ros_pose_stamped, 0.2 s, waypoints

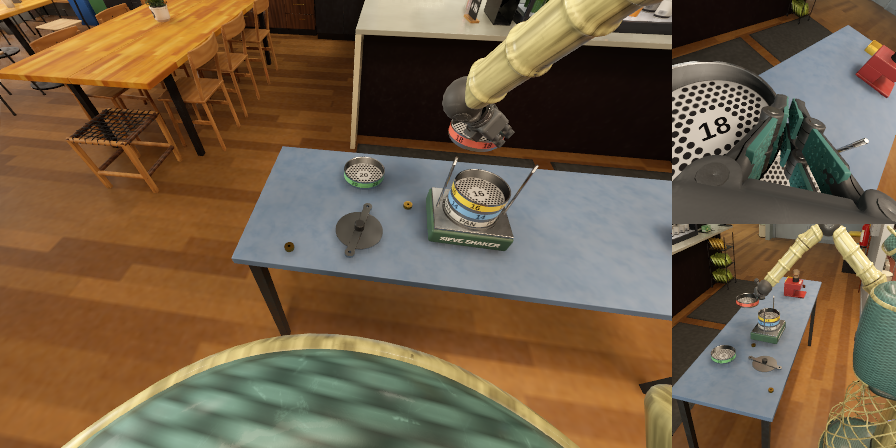R 862 -281 277, 47 -65 -59, -81 -59 0, 4. Base. Camera 125 15 701, 62 13 -77, 21 -98 0
pose: {position: {x: 0.8616, y: -0.2806, z: 0.2769}, orientation: {x: 0.795, y: -0.405, z: 0.402, w: 0.206}}
gripper: {position: 0.0042}
base: {forward: 0.0000, left: 0.0000, turn_left: 0.000}

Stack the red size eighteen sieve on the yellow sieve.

pose: {position: {x: 0.8143, y: -0.2966, z: 0.2834}, orientation: {x: 0.790, y: -0.414, z: 0.399, w: 0.210}}
gripper: {position: 0.0003}
base: {forward: 0.0000, left: 0.0000, turn_left: -0.001}
